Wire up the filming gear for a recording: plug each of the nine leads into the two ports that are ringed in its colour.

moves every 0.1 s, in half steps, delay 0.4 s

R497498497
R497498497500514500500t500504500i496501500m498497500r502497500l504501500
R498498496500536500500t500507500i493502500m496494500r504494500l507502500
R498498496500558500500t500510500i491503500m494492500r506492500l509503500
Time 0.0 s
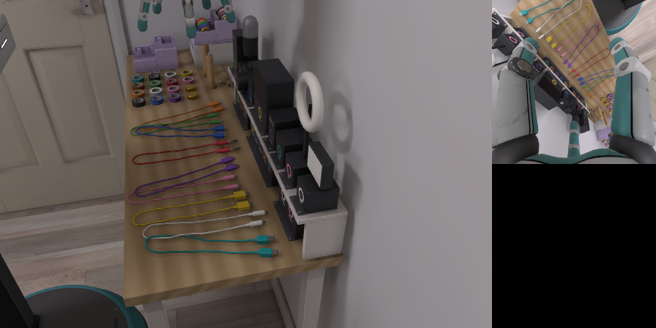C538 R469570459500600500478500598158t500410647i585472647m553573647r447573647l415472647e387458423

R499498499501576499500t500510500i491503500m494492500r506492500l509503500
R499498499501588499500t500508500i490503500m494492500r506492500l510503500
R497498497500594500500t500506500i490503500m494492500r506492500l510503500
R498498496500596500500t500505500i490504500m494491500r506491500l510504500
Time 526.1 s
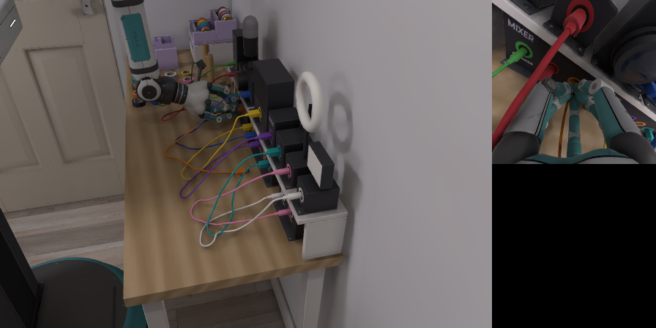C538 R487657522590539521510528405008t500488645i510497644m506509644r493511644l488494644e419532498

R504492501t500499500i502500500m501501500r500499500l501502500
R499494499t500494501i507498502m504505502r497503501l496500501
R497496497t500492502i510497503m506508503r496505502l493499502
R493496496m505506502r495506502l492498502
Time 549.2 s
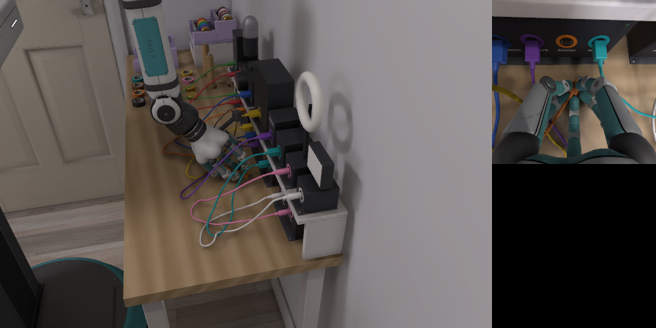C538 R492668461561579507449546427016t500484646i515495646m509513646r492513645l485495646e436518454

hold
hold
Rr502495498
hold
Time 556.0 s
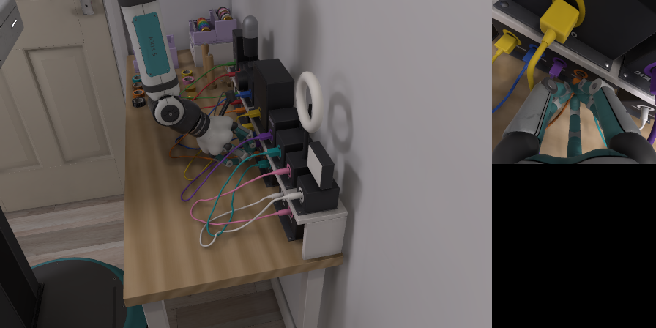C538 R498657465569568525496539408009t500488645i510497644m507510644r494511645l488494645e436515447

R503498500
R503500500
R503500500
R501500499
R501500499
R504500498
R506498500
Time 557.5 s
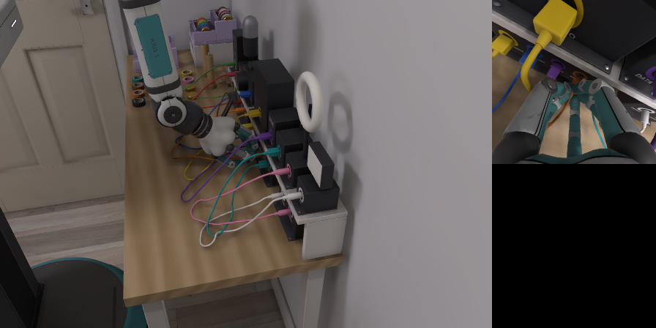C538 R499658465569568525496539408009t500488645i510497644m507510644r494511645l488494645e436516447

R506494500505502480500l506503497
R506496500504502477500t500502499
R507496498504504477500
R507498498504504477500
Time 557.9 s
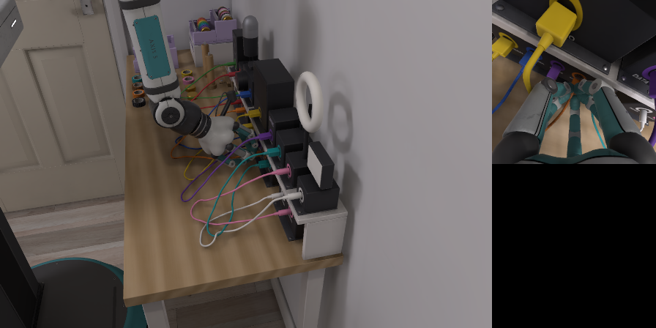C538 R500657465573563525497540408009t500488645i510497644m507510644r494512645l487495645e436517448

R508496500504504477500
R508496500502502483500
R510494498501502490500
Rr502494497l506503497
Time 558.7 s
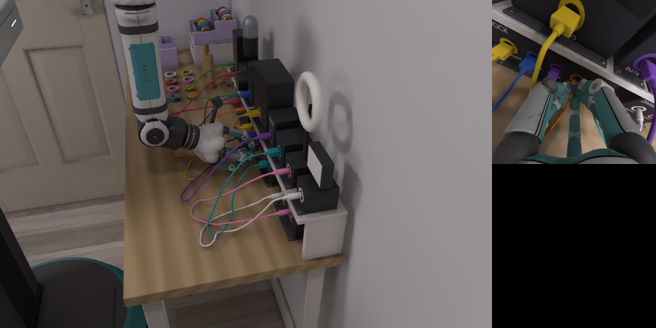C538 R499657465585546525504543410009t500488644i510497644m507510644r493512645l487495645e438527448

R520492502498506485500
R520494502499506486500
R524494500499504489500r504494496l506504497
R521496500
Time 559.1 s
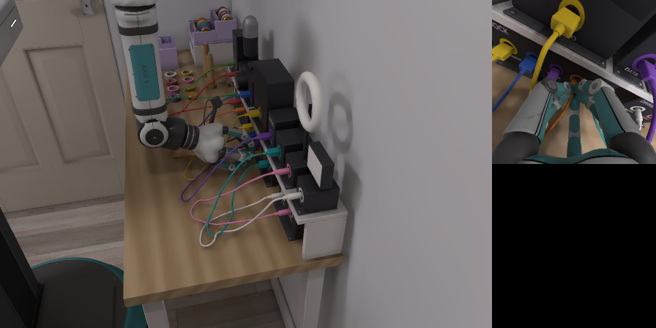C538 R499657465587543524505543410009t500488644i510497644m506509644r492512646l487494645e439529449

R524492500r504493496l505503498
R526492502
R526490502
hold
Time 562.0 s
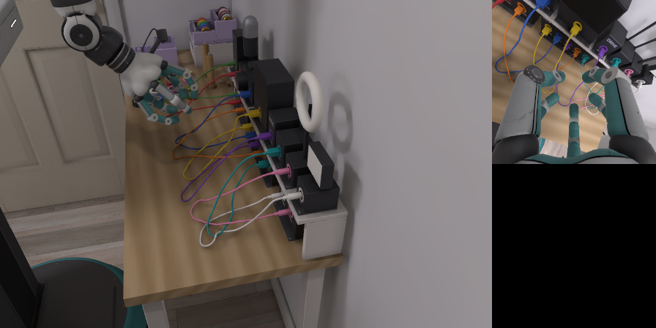C538 R461616455564576514498520402058t500463646i535489646m521530646r479530646l465489646e401469445

hold
hold
hold
hold
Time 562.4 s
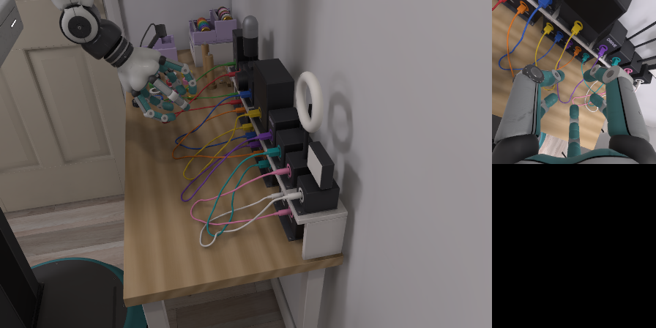C538 R461615455563576514498520402059t500462646i536488646m522530646r478531646l464488646e400468445

hold
hold
hold
hold
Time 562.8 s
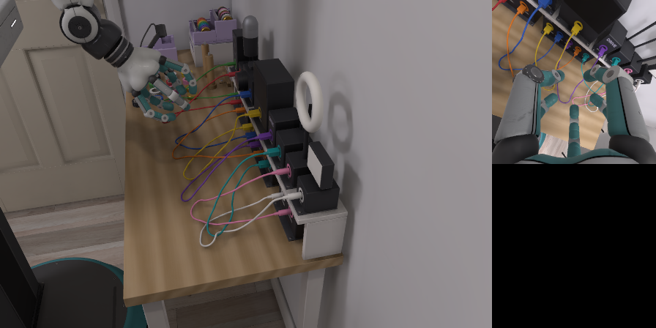C538 R461615455563576515498520402059t500462646i536488646m522530646r478531646l464488646e400468445

hold
hold
hold
hold
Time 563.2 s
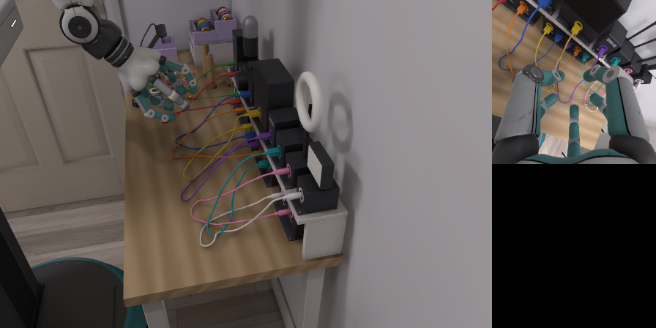C538 R461615455563576515498520402059t500462646i536488646m522530646r478531646l464488646e400468445

done
